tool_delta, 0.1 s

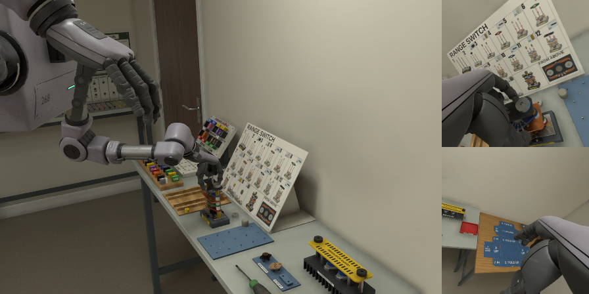R -163 153 602, 0 100 0, 99 0 -11, 96, tips 15 -12 123, 26 105 124, 5 106 125, -16 106 122, -40 102 103. L -62 599 1321, 1 100 2, -74 3 -67, 28, tips 15 -18 124, 23 -79 126, 5 -43 74, -11 -40 66, -27 -38 59. Base. Camera 752, -1 33 94, 100 4 0

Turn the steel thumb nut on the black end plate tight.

R498500499500500500500 L507502501499501502485t500499500i499516498m500500500r500500500l500500500 B500500500
